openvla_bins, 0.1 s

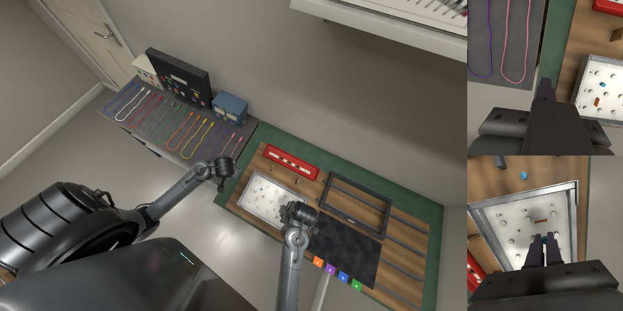R 237 275 726, 0 36 93, -50 81 -31, 11. L -9 74 774, 12 15 98, 87 46 -18, 0. Base. Camera 868, 0 -36 -93

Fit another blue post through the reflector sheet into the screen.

120 125 135 128 128 128 0 128 128 128 128 128 128 0 128 128 128
